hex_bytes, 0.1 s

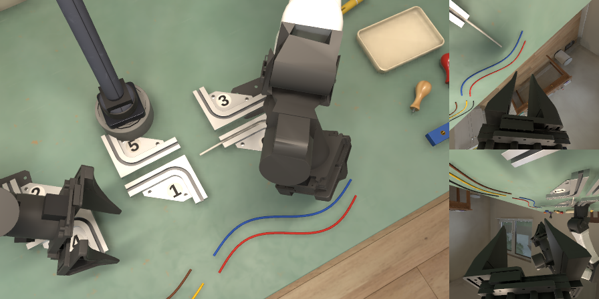R -171 667 83, 87 49 -3, -8 20 98, 75. L 170 648 181, 40 81 -42, 81 -53 -26, 27. Camera 763, 0 95 31, 100 0 0

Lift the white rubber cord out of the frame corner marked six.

8008008008008008000007F57C47FA7CE7F962FA3D
